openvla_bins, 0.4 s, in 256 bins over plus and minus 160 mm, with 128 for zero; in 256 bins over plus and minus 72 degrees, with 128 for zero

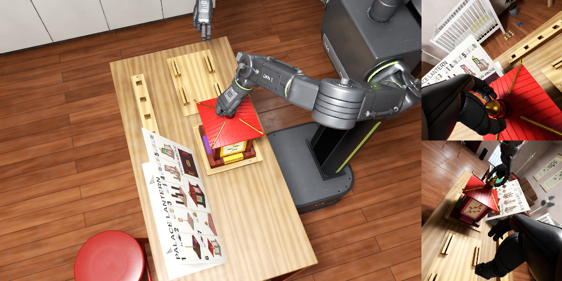R -12 -377 1313, 0 44 90, -9 89 -44, 51, tips 13 8 105, 20 71 106, 5 71 105, -8 34 56, -18 33 50. L 62 -104 1198, 19 33 92, 87 -49 -1, 37, tips 13 -14 105, 20 -63 105, 6 -64 106, -8 -34 55, -18 -32 50. Base. Camera 1296, 1 -44 -90

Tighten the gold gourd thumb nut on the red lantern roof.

128 128 128 128 128 128 160 128 128 128 128 128 128 128 128 128 128 128 128 128 128 128 129 129 128 129 89 49 66 128 122 128 127 134 128 128 136 128 128 128 128 128 128 128 128 128 128
